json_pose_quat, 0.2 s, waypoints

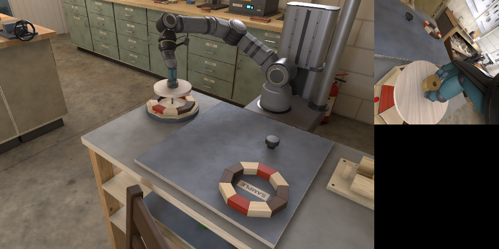R 443 -270 117, 0 0 -100, 71 70 0, 36, tips 14 14 105, 17 63 105, 3 62 105. Base. Camera 1136 350 535, -66 -52 -55, -63 78 1
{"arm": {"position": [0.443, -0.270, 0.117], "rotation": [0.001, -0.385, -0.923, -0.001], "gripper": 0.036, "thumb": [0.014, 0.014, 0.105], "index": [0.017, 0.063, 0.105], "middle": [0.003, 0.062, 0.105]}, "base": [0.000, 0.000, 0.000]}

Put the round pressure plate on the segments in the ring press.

{"arm": {"position": [0.444, -0.271, 0.113], "rotation": [-0.003, -0.381, -0.925, -0.003], "gripper": 0.021, "thumb": [0.016, 0.041, 0.097], "index": [0.018, 0.045, 0.100], "middle": [0.004, 0.053, 0.103]}}
